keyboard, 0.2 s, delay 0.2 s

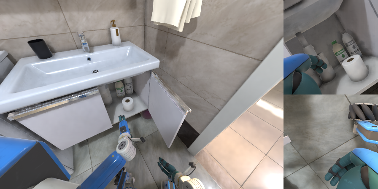R 119 739 178, -65 16 74, 8 99 -15, 29, tips 15 25 124, 21 69 125, 4 69 125. L -100 620 350, 2 86 50, 44 45 -78, 96, tips 15 25 116, 21 -119 116, 4 -119 118. Base. Head 10 43. Camera 1069, 0 68 73, 100 0 0

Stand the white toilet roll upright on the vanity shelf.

esc
